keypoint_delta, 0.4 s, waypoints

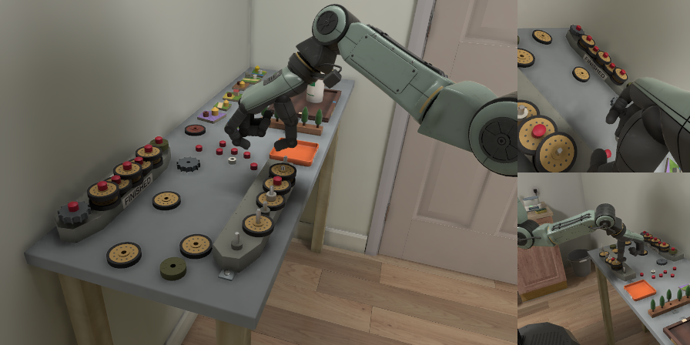R 19 386 748, 0 100 -1, -100 0 5, 27, tips 22 24 130, 22 89 131, 8 52 89, -14 48 79. Base. Camera 1198, 2 51 86, 100 -3 0

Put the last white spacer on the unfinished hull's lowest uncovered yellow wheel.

R442526569487501505512500501t500507498i502489499m500500500r500500500
